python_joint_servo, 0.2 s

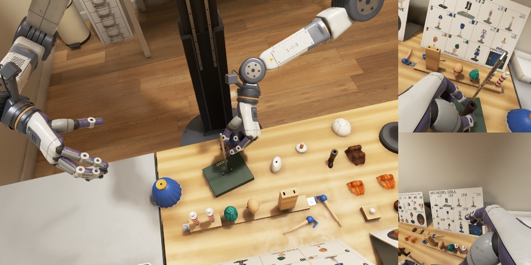R joints -2 46 11 108 94 -64 17, 482 -283 361, -6 81 -58, 100 8 0, 96, tips 15 -12 123, 21 106 124, 4 106 125, -13 107 122, -28 104 102. L joints 26 33 -85 105 -23 -52 147, 416 -15 118, 21 -73 -65, -91 -40 15, 6, tips 16 -32 124, 15 -60 126, 6 -45 64, -10 -43 57, -22 -42 52. Torso joints 866. Base. Camera 855 -56 861, -57 -3 -82, 16 97 -15
right.servo_j([-0.028, 0.809, 0.192, 1.877, 1.648, -1.116, 0.300])
right.gripper.move(0.096)
right.move_thumb(0.015, -0.012, 0.123)
right.move_index(0.021, 0.106, 0.124)
right.move_middle(0.004, 0.106, 0.125)
right.move_ring(-0.013, 0.107, 0.122)
right.move_little(-0.028, 0.104, 0.102)
left.servo_j([0.454, 0.572, -1.487, 1.839, -0.406, -0.909, 2.567])
left.gripper.move(0.006)
left.move_thumb(0.016, -0.032, 0.124)
left.move_index(0.015, -0.060, 0.126)
left.move_middle(0.006, -0.045, 0.064)
left.move_ring(-0.010, -0.043, 0.057)
left.move_little(-0.022, -0.042, 0.052)
torso.move(0.866)
base.move(0.000, 0.000, 0.000)

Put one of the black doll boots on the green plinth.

right.servo_j([-0.029, 0.809, 0.193, 1.878, 1.648, -1.117, 0.299])
left.servo_j([0.460, 0.643, -1.470, 1.758, -0.513, -0.591, 2.629])
left.gripper.move(0.000)
left.move_thumb(0.016, -0.040, 0.122)
left.move_index(0.017, -0.051, 0.123)
left.move_ring(-0.011, -0.043, 0.057)
left.move_little(-0.021, -0.041, 0.051)
